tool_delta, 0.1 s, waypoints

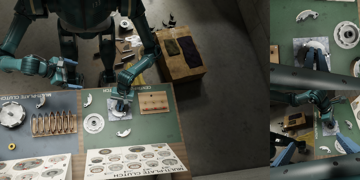R -143 928 431, 72 67 18, 25 -2 -97, 110. L 64 1139 354, -7 90 -43, -99 -1 15, 8. Base. Camera 2036, 12 92 37, 99 -13 0

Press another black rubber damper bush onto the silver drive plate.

R500500500 L506499515500500501492 B500500500
